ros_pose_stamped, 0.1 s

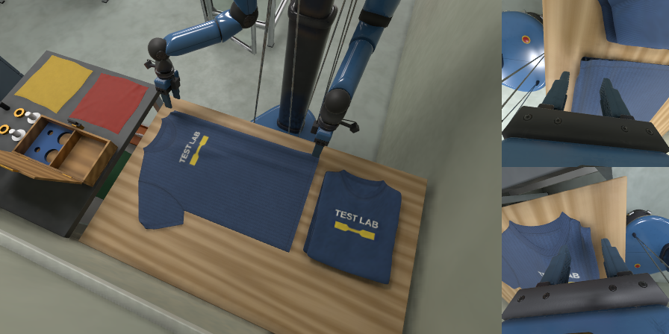R 347 -401 883, 24 2 -97, -97 -5 -24, 52. L 306 219 882, 24 2 -97, 97 6 24, 52. Base. Camera 780 209 1759, -32 -20 -93, -43 90 -4
right_pose: {position: {x: 0.3474, y: -0.4009, z: 0.8827}, orientation: {x: -0.722, y: 0.682, z: -0.081, w: 0.088}}
right_gripper: {position: 0.0518}
left_pose: {position: {x: 0.3058, y: 0.2190, z: 0.8823}, orientation: {x: 0.679, y: 0.723, z: 0.091, w: 0.083}}
left_gripper: {position: 0.0516}
base: {forward: 0.0000, left: 0.0000, turn_left: 0.000}

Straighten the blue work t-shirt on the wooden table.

right_pose: {position: {x: 0.3479, y: -0.4015, z: 0.8821}, orientation: {x: -0.722, y: 0.682, z: -0.081, w: 0.089}}
left_pose: {position: {x: 0.3062, y: 0.2183, z: 0.8820}, orientation: {x: 0.679, y: 0.723, z: 0.092, w: 0.082}}
base: {forward: 0.0142, left: -0.0217, turn_left: 0.016}
